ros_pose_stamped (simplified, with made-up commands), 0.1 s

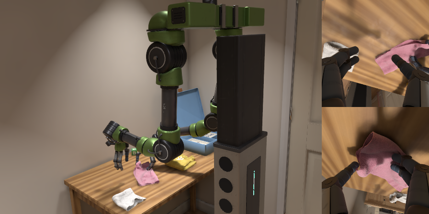R 547 -32 30, 11 38 -92, -95 -22 -21, 69, tips 0 -45 146, 12 42 146, -12 40 146. L 481 169 138, 7 -7 -100, 41 -91 9, 70, tips 0 44 146, 12 -43 147, -12 -43 147. Base. Camera -657 1030 782, 68 -70 -24, -73 -69 -5
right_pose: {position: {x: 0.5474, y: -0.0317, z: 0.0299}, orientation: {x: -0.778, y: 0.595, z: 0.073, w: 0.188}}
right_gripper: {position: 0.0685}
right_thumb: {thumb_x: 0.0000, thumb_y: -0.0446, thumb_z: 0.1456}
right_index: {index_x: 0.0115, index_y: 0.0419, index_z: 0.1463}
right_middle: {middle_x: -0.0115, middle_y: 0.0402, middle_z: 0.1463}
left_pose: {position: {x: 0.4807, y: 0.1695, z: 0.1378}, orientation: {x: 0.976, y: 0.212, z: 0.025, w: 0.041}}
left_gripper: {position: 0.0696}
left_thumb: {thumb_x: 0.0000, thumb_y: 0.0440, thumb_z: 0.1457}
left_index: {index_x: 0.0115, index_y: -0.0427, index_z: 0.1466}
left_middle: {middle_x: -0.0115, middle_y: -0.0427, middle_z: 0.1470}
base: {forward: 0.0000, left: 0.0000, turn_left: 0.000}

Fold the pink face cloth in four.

right_pose: {position: {x: 0.5371, y: -0.0348, z: 0.0283}, orientation: {x: -0.780, y: 0.587, z: 0.063, w: 0.206}}
right_gripper: {position: 0.0477}
right_thumb: {thumb_x: 0.0000, thumb_y: -0.0325, thumb_z: 0.1456}
right_index: {index_x: 0.0115, index_y: 0.0299, index_z: 0.1463}
right_middle: {middle_x: -0.0115, middle_y: 0.0282, middle_z: 0.1463}
left_pose: {position: {x: 0.4810, y: 0.1695, z: 0.1377}, orientation: {x: 0.976, y: 0.212, z: 0.025, w: 0.041}}
left_gripper: {position: 0.0701}
left_thumb: {thumb_x: 0.0000, thumb_y: 0.0437, thumb_z: 0.1457}
left_index: {index_x: 0.0115, index_y: -0.0426, index_z: 0.1466}
left_middle: {middle_x: -0.0115, middle_y: -0.0425, middle_z: 0.1470}
